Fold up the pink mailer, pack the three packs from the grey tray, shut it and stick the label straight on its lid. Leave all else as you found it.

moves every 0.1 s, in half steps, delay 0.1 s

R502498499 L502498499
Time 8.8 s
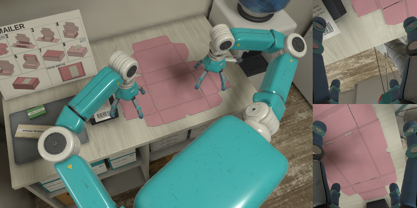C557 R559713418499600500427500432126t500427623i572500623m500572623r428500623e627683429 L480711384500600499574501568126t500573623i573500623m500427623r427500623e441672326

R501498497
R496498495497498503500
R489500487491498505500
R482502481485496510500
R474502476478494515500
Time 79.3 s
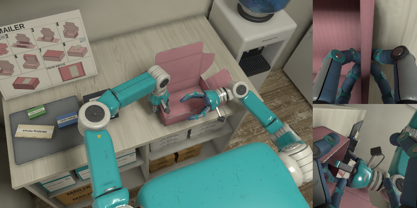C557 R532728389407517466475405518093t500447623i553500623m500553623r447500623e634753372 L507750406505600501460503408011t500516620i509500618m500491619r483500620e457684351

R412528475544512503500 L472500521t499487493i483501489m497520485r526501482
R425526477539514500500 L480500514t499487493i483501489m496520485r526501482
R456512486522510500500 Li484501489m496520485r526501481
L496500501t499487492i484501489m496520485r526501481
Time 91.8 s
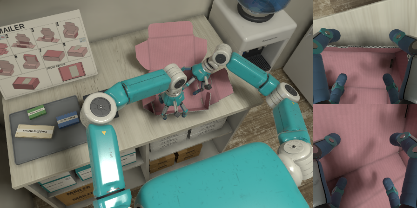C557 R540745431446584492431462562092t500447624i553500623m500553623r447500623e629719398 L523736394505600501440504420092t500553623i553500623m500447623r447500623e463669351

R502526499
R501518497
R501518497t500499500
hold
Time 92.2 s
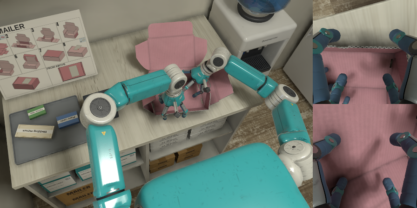C557 R541748431447585493431462561092t500448623i553500623m500553623r448500623e629720398 L523736394505600501440504420092t500553623i553500623m500447623r447500623e463669351

R501518497r498500500
hold
hold
Rt500498500 L498520505498500501500
L496540508499500503500
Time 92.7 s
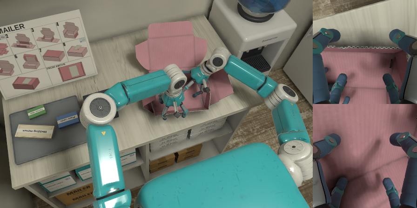C557 R541748431448585493431462561092t500448623i553500623m500553623r448500623e628720398 L523736394505600501440504420092t500553623i553500623m500447623r447500623e463670351

L495546510e507524508
Rr497500501 L496542512499500503500e508520505
Rt500497500 L489528521495500504500e519522510
R501518497498500501500 L487512535491500504500e528522511
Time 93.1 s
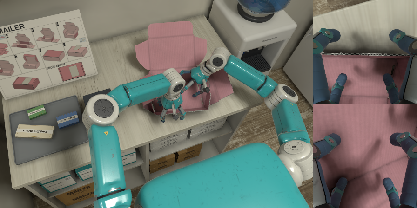C557 R541748431448585493431462561092t500448623i553500623m500553623r448500623e628720398 L521746396503600499440501420092t500553623i553500623m500447623r447500623e466675353

Rt500497501 L484500542484500504500
L486498542481500501500
L488500543482500498500
Rt500496500 L492508541487500499500
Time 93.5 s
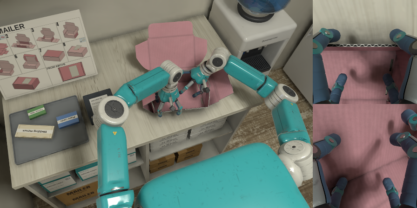C557 R541748431448585493430462561092t500448623i553500623m500553623r448500623e628720398 L518747404502599488440491421093t500554623i553500623m500447623r447500623e475682355

Rr496500500 L496526529491500499500t500499500
L499538515
L498538507
R502514499t500495500 L499528503
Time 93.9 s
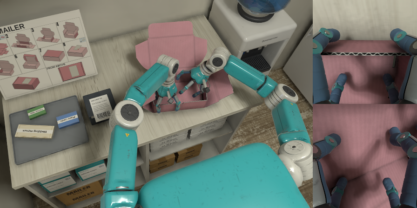C557 R541748431448585493430462561092t500448623i553500623m500553623r448500623e628720398 L518753409503598482440487421093t500554623i554500623m500447623r447500623e483689356

R502498499 L501522502t500499500
R502476499r496500501
R501444504498502507500 Li497500500
R503420507498504511500t500501500r501500500 Li497500501
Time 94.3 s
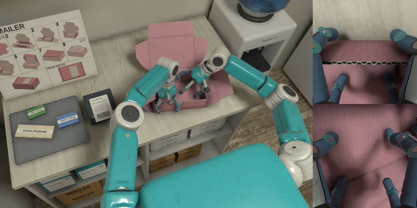C557 R541744431448585493431462562096t500444623i553500623m500553623r444500624e629718398 L518753410502599484440488421092t500553623i555500623m500448623r448500623e482689356

R509414512498514524500t500503500r503500499 L499518498t500499501i496500501
R512418521501528536500e549496488 Lr498500501
R517430528499536543500t500502500 Lt500498501i496500501m500499500
R516444532498536546500
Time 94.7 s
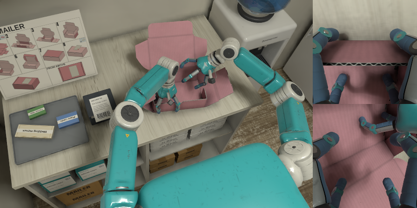C557 R543726434431572502450450571094t500446623i553500623m500553623r447500623e637716396 L518753410502599484440488421092t500553623i554500623m500448623r448500623e482689356

R516470543499534548500 Lt500498500i496500501
R517492551501532549500 Lr497500501
R516502554502532551500 Lm500498501
R515502550500530547500
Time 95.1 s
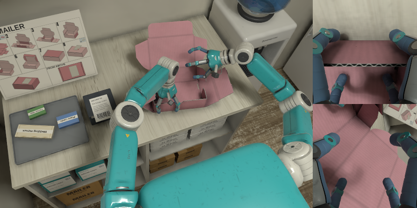C557 R546720444412543521489440579093t500447623i553500623m500553623r447500623e644728389 L518753410502599484440488421091t500552623i553500623m500448623r448500623e482689356

R510502533500518528500
R503502514500506511500
R500500504501502502500 Lt500501500r496500501
Li498500500
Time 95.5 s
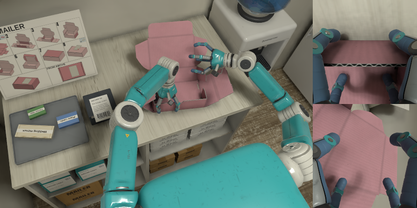C557 R548720450409527531509440579093t500447623i553500623m500553623r447500623e644733386 L518753410502599484440489421091t500552623i552500623m500448623r448500623e482688356

hold
R499504503500498500500 Lm500497500
R501524508499488503500 L499520498496502500500
R502544510500478506500 Lr495500501
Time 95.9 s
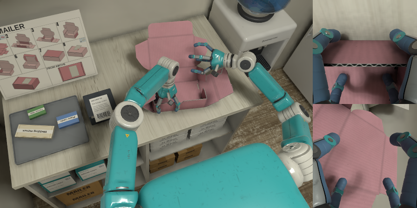C557 R548720450409527530508439579093t500447623i553500623m500553623r447500623e643734386 L518753410502599484440489421092t500553623i552500623m500448623r448500623e482688356

R504540500498480507500
R506526487496486506500 Li499500500m500497500
R507510478493490505500
R507502474491492505500
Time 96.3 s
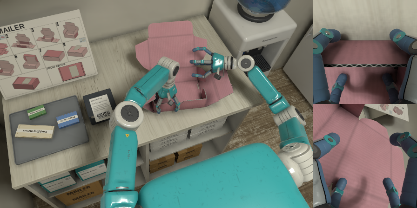C557 R549728448404523517500441581093t500447623i553500623m500553623r447500623e641739383 L518753410501599485440489421092t500553623i552500623m500448623r448500623e482688356

R507494472491488505500 Lr494500500
R506494470491486504500 Lt500500499m500496500
R506498470491484504500 Li500500501
R506502470491484505500r499500500 L499518498r493500501
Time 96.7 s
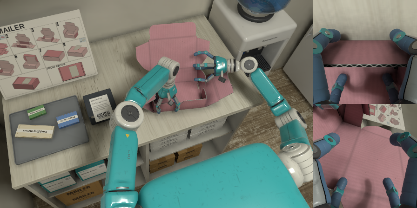C557 R550726441402520508495445583093t500447623i553500623m500553623r448500623e643740382 L518753410501599485440489421092t500553623i552500623m500448623r448500623e482688356

R504504471496484506500r498500500
R503506469502482506500
R505510468512482504500r497500500 Lt500500501i498500500
R506514470520486503500r496500500 Lr492500500
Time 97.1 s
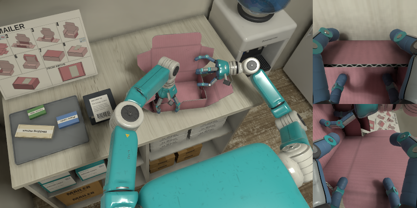C557 R552726434401517495487444582093t500447623i553500623m500553623r449500623e643742380 L518753410501599485440488421092t500553622i554500623m500447623r448500623e482688356

R504518471523488504500 Lm500496501
R501522474522490502500 Li498500500
R496518484515494501500r496500500
R492514495506496500500 Lr491500500
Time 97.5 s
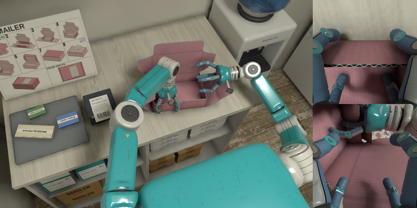C557 R552729428402516491482429569093t500447623i553500623m500553623r449500624e644745376 L518753410501599485440489421092t500553623i553500623m500448623r448500623e482688356

R487512499503498501500
R487514500503500501500r494500499 Lt500499500m500495500
hold
hold
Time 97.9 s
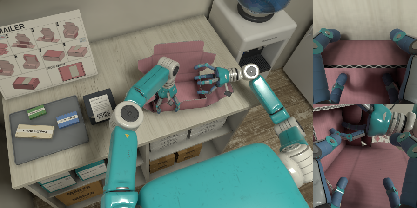C557 R551729427402515490482426565091t500449623i553500623m500553623r448500624e642746376 L518753410502599485440489421092t500553623i552500623m500448623r448500623e482688356

R497512503t500497500r494500499 Li501500500r490500499
hold
Rt500496499
Rr493500499
Rt500496499 L500512496m500494500
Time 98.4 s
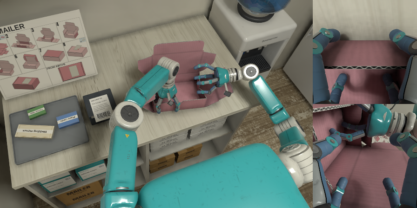C557 R551729427402515490482426565091t500449623i553500623m500553623r448500624e642746376 L518753410502599485440489421091t500552623i553500623m500448623r447500623e482688356

Rt500495499r493500498 L503492490
L507464485497500499500
Rt500495500r492500498e498506494 L510424488511500500500m500500499r499500500e466434494
Rt500495500 L508398493523500500500m500503500r506500501e455414487
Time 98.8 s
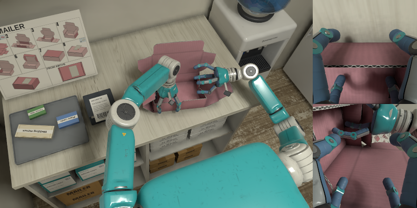C557 R550729427402515490482427566092t500448623i553500623m500553623r449500623e643746376 L519745408502599488440491421096t500552623i553500623m500443623r439500623e477681355

Rr491500499 L499398498524500491500m500504500r507500501e444426482
Rr491500499 L485410506519500476500t500501500r506500500e428454478
L463426516512500457500e407486475
Rr491500498 L444444527509500443500e396518473
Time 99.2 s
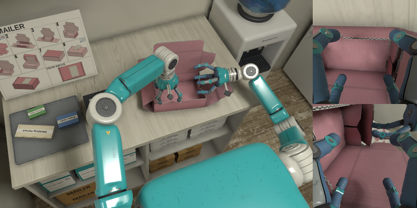C557 R551729427402515490482427566093t500447623i553500623m500553623r448500623e642746376 L516726409519598503441514421093t500553623i553500623m500446623r446500623e462670350

L429464537507500438500
Rr490500498 L420484538505500440500
L412512533506500448500
L414534526507500457500
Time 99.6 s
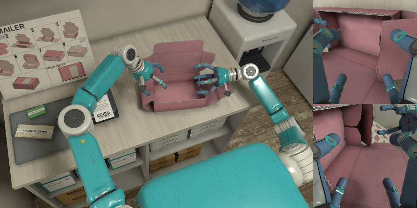C557 R550729427402515490482427566093t500447623i553500623m500553623r448500623e642746376 L500722417559581508453542422093t500553623i553500623m500446623r447500623e443683345

L434548518504500466500
L460556513504500475500
Rr489500499 L484560508502500482500
L498556507503500484500e506546498
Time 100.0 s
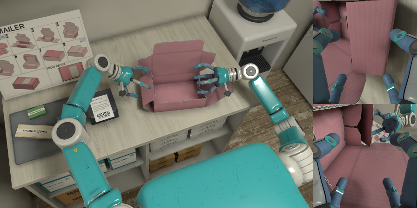C557 R550729427402515490482427566093t500447623i553500623m500553623r448500623e642746376 L490734419574566510463553424093t500553623i553500623m500446623r447500623e440697343

L515540507502500478500e510540498
L527522505502500478500
Rr490500498 L536504504502500493500
L541492506499500509500
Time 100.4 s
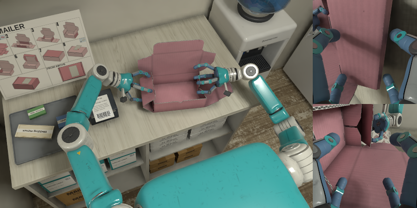C557 R550729427402515490482427565093t500447623i553500623m500553623r447500624e642746376 L495739421582557511470558425093t500553623i553500623m500446623r447500623e442704343

L543490507497500520500
L543494507496500529500
L541500506495500538500
L534506504495500538500
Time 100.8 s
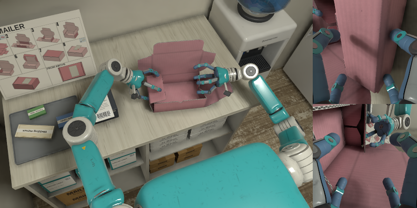C557 R550729427402515490482427565093t500447623i553500623m500553623r447500624e642746376 L504739422568573509458548423093t500553623i553500623m500446623r447500623e448696348

Rr491500497 L518514502496500525500
L502522499499498513500
R498514501 L497524499498500507500r501500501
L496520501
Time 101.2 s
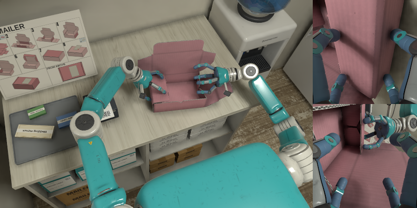C557 R550729427402515490482427565093t500447623i553500623m500553623r448500623e642746376 L505743422557582508452541422094t500553623i553500623m500446623r447500623e452694349

L498512501r501500500
Rr489500498
hold
hold
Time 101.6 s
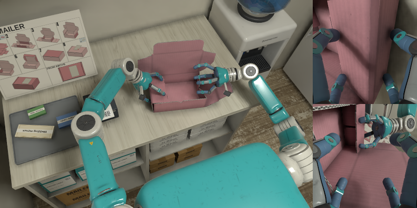C557 R550729427402515490482427565093t500447623i553500623m500553623r448500623e642746376 L505745422557582507452541422094t500553623i553500623m500446623r447500623e452695349

hold
Rt500497499
Rr489500499
L498498501
L498498501501500502500
Rt500496500r489500498
L501500502
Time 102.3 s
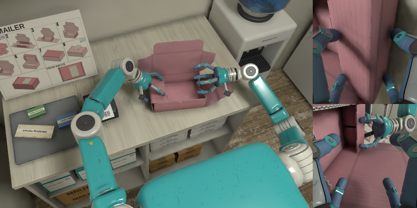C557 R550729427402515490482426565092t500448623i553500623m500553623r447500624e642746376 L505745422557582508452541422094t500553623i553500623m500446623r448500623e452695349

Lt500498500i498500500m500501500r502500500
L505500502500500504500t500495500i495500500m500505500r505500500
Rr490500498 L511498502497498510500r505500500
L513498501497498514500i495500500m500505500r501500500
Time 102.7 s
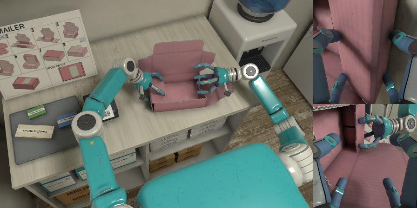C557 R550729427402515490482426565093t500447623i553500623m500553623r447500624e642746376 L505745422554584507451538422087t500550623i550500623m500450623r449500623e453694350

L511500502497500516500t500502500i495500500m500505500e522480507
L507500502497500516500i495500500m500505500e522480507
L504500500497500516500i499500500m500505500
L503502501498500518500i501500500m500505500
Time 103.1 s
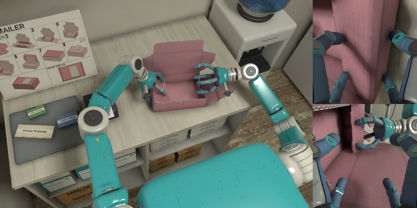C557 R550729427402515490482426565093t500447623i553500623m500553623r447500624e642746376 L507745422543590506447531421084t500552623i546500623m500455623r449500623e458690352

L500502500498500518500t500498500i498500500m500501500r502500500
L500502500497500516500t500492500i489500499m500509499r511500500
Rr491500497 L498504501499500513500i489500499r510500500
L496506501498500511500
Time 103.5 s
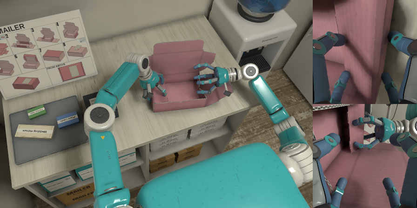C557 R550729427402515490482427566093t500447623i553500623m500553623r447500623e642746376 L506746422532594505444523421072t500546623i540500623m500461623r455500623e462688353

L497506499498500511500t500493499i491500499m500509499r509500499
L497506499500500511500t500494499r508500499
L496506501499500509500t500493499i492500499m500508499r509500499
L496506501497500510500t500493499i492500499m500507499r509500499
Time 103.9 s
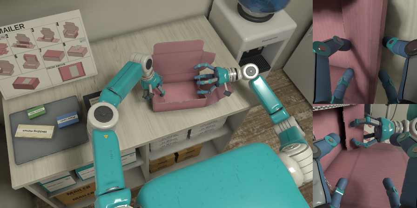C557 R550729427402515490482427566093t500447623i553500623m500553623r448500623e642746376 L505748422525597504442518420058t500539622i533500622m500468622r463500622e465687354

Rr490500499 L498506501497500510500t500494500i493500499m500507499r508500499
L497506499499500509500t500493500i492500499m500509499r509500499
L497504499500500506500t500493499i491500498m500510498r510500498
L498504501498500507500t500492499i490500498m500511498r511500498
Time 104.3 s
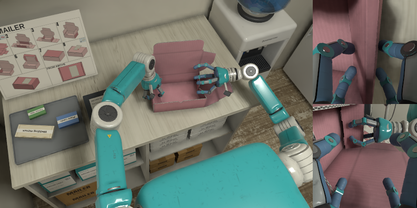C557 R550729427402515490482427565093t500447623i553500623m500553623r447500623e642746376 L504749422519598503441514420043t500531622i525500621m500475621r470500622e467687354

Rt500496499 L498504501498502507500t500492498i489500497m500511497r512500497
L498502501498502507500t500492498i490500497m500510497r513500497
L497500499498500507500t500491498i490500497m500510497r514500496
L498500501498500507500t500492498i491500497m500509497r514500495
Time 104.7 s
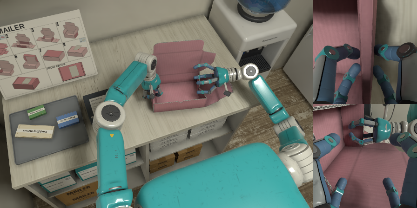C557 R550729427402515490482427566093t500447623i553500623m500553623r447500623e642746376 L503750422513599501440509420025t500523620i515500619m500485619r478500621e469687355

L500500500500500506500t500492498i491500497m500510497r514500495
L500500500500500506500t500492497i491500497m500509496r515500494
Rt500496500 L500498500498500507500t500492497i491500497m499509496r515500493
L502498499498500507500t500492498i491500497m499510496r516500493
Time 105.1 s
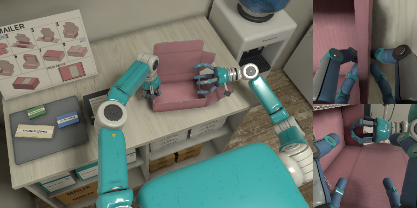C557 R550729427402515490482427566093t500447623i553500623m500553623r447500623e642746376 L502750422508600501440506420013t500517619i510500618m500490618r483500620e471687355

L500498500500500504500t500492497i490501495m499511495r517501492
Rt500496500 L500498500499500503500i489501494m499512494r518501491
Rr491500499 Lt500491495i488501493m499513492r519501489
L500498500t500490495i487501492m499514491r520501488
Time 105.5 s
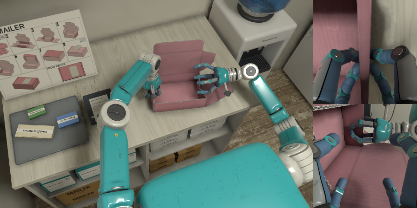C557 R550729427402515490482427566093t500447623i553500623m500553623r447500623e642746376 L502750422505600500440504420012t500516620i509500619m500491619r483500620e473687355

Lm499514491r520501488
Rr492500498 L500496500t500492496i488501493m499513492r519501489
Lt500491495i487501492m499514491r520501488
Li488501493m498513492r519501489
Rr492500498 L500496500t500493497i490501495m498511494r517501491
L500494500i490501495m498511494
Lt500493496i490501494m498511493r517501490
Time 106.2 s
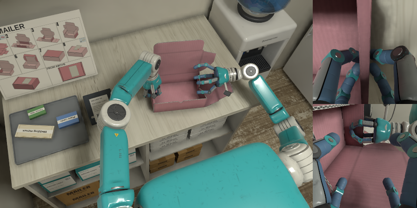C557 R550729427402515490482427566093t500447623i553500623m500553623r447500623e642746376 L502750422505600500440504420012t500516620i509500619m500491619r484500620e473687355

Rt500497499 Li490501494m498511493r517501490
L500496500i490501494m498511493r517501490
Li489501494m498512493r518501489
Lt500490495i486501492m498514491r521501487
L500496500t500488493i483501489m498517488r523501484
Lt500487492i482501487m498519486r525501482
Li482501487m498519486r525501482
Li482501487m498519486r525501482
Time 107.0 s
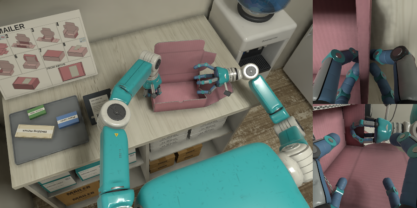C557 R550729427402515490482427566093t500447623i553500623m500553623r447500623e642746376 L502749422505600500440504420011t500515619i509500619m500491619r484500620e472686355

Li482501487m498519487r525501482
R498502501 L498502501m497519487r525501482
R498484501 L498506501m497519487r525501482
R498464501t500497500 L498506501i482501488m497519487r525501482
R499448498t500501501r500500499 Lt499490495i485501491m497516490r523501485
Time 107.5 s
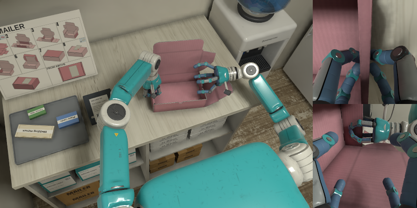C557 R550726428402516490482427566096t500444623i553500623m500553623r440500622e643744378 L502750422506600500440504420011t500515620i509500619m500491619r484500620e472687355

R483460477504498500500t500503501r505500501 Lt499488493i483501488m497518487r525501482
R459484449509494501500r507500501e499504496 Li482501488m497519487
R446500431511494502500t500502500 Li482501488m497518487
R444504425513494501500r503500501 Lm497518487
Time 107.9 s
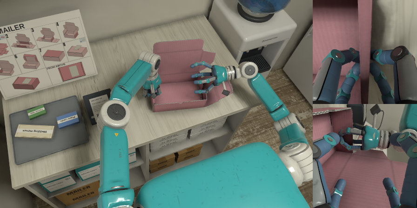C557 R543721418402516488480424561093t500447623i553500623m500553623r446500623e642744378 L502750422506600500440504420011t500515620i509500619m500491619r484500620e472687355

R440510431524494502500 Lm497518487r526501481
R434518439537494503500 Lm497518487
R430522445546494504500 Lm497518487
R430522445551494504500 Li483501488m497518487
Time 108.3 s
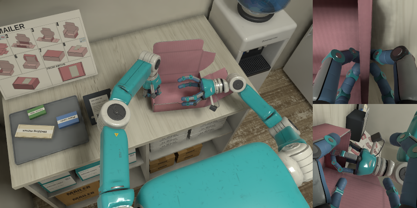C557 R529725404402517488480410539093t500447623i553500623m500553623r447500623e636749376 L502750422506600500440504420011t500515620i509500619m500491619r484500620e472687355

R429524452549498501500 Lt499488493m497518487
R428526463544504498500 Lt499488493m497518488
R429526471541510495500 Lt499488493m497518488
R430526477540512492500 Lt499488493m496518488
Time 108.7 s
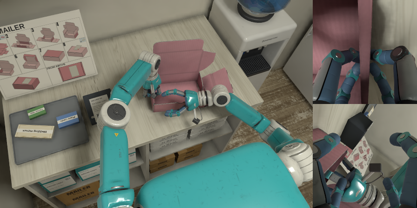C557 R513732396402521496479402507093t500447623i553500623m500553623r447500623e627753375 L502750422505600500440504420011t500515620i509500619m500491619r484500620e472687355

R450516487527510492500 Lt499488493m496518488
R481506494 Lt499488493m496518488
Lt499488493i483500489m496518487r527500480
R502498499500500500500 Lt499488493m496518487
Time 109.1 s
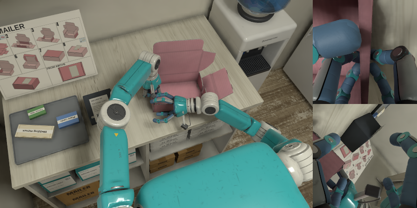C557 R507734394403524503476403496093t500447623i553500623m500553623r447500623e621754375 L502750422505600500440504420011t500515620i509500619m500491619r484500620e472687355

Lt499488493i484500490m496517488r525500482
R497504499 L499502498t499491495i488501493m496513492r521500486
R493512498 L499504498t499494497i491501495m496510494r518500488
R492516496 Lt499495498i494500497m496508496r516500490
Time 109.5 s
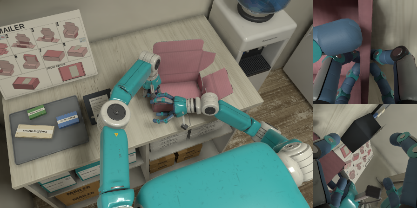C557 R506736394403524503476403496093t500447623i553500623m500553623r447500623e621754374 L502750422506600501440504420012t500516620i509500619m500491619r484500620e472687355

R495514498 Lt499496498i496500498m496507497r515500491
R499514498 Lt499497498m496506497r514500492
R500516500 Lt499497498i497500499m496505497r515500491
R500516500 Lt499497499m496505498
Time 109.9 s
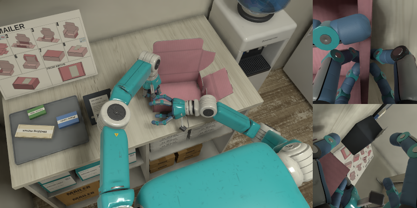C557 R505738394403523504477403495093t500447623i553500623m500553623r447500623e621755373 L502750422505600501440504420013t500516620i510500619m500490619r484500620e472687355

Li498500499m496505497
Lt499498499m496505498r514500492
Rr501500500 Lt499498499m496505498
Lt499498499m496505498
R500516500 Lt499498499m496505498
R500522500 Lt499498499m496505497r513500492
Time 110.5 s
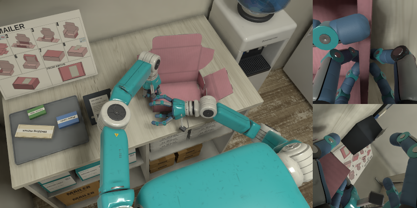C557 R505738394403522504478403493093t500447623i553500623m500553623r446500623e621755373 L502750422505600501440504420013t500516620i511500619m500490619r484500620e472687355

R500524500 Lt499498499m496505497
Rr502500501 Lt499498499m496505497
Lm496505497
R501522502r503500501 Lm496505498
